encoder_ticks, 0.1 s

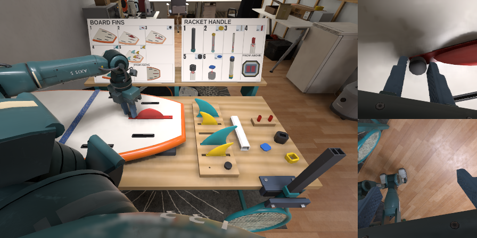R joints -21 124 28 90 121 -93 16, 424 -416 327, 0 0 -100, 0 -100 0, 110. L joints 110 95 -117 106 -94 84 -159, 340 503 97, 0 0 -100, 18 -98 0, 30. Torso joints 373. Base. Head 39 43. Camera 94 52 506, 57 46 -68, 63 -78 0
1808,3458,2370,3077,3430,994,2227,110,3303,3134,722,3251,981,3006,242,30,373,0,0,2048,2493,2537

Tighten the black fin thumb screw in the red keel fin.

1808,3458,2370,3077,3430,994,2227,110,3280,3131,742,3250,983,3005,544,38,373,0,0,2048,2492,2537
